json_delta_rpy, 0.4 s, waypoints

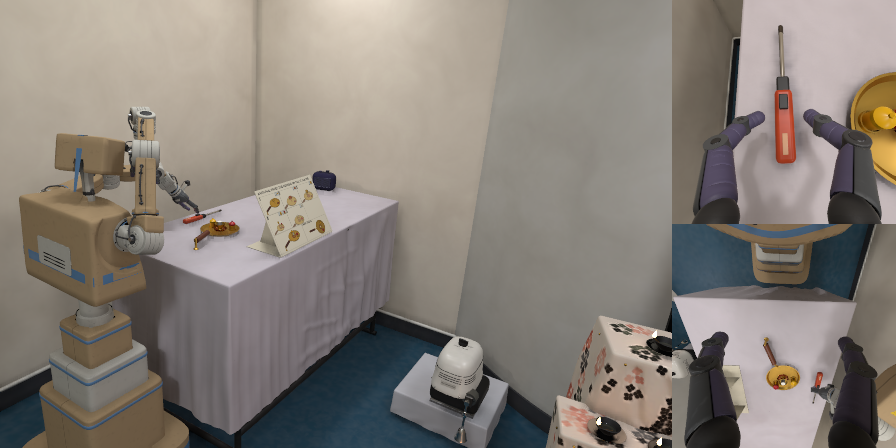R 282 34 1251, 0 0 -100, 0 100 0, 126, tips 0 -74 146, 0 74 147. L 701 239 973, 66 0 -75, 0 -100 0, 45, tips 0 31 146, 0 -31 147. Base. Camera -935 -1582 1765, 81 49 -33, 53 -84 6

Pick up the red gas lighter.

{"right": {"position": {"x": -0.3, "y": 0.5, "z": -0.1}, "rotation": {"roll": 0.1, "pitch": 0.0, "yaw": 0.0}}, "left": {"position": {"x": 0.1, "y": 0.6, "z": -6.3}, "rotation": {"roll": 0.1, "pitch": -0.4, "yaw": 0.0}, "thumb": {"thumb_x": 0.0, "thumb_y": 0.1, "thumb_z": 0.0}, "index": {"index_x": 0.0, "index_y": -0.1, "index_z": 0.0}}, "base": {"forward": 0.0, "left": -0.1, "turn_left": 0.0}}
